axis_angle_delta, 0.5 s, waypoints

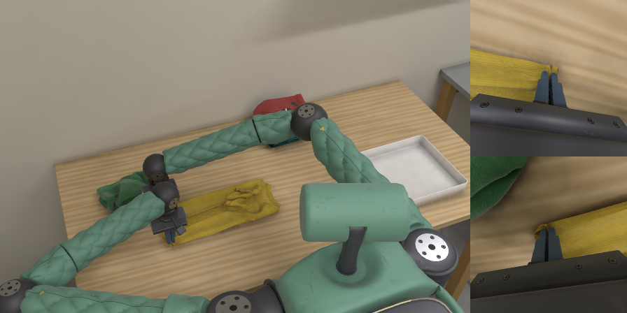R 745 267 19, 0 1 -100, 0 -100 -1, 3. L 614 276 20, 0 1 -100, 0 100 1, 3. Base. Camera -458 446 1389, 68 -25 -68, -35 -93 -1

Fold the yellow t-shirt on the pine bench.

right position: 0.1 -1.4 5.4; rotation: 1.00 0.07 0.01 3.4; gripper: 0.6
left position: 0.0 -1.4 5.4; rotation: 1.00 0.03 0.00 3.4; gripper: 0.6
base: 0.0 0.0 0.0
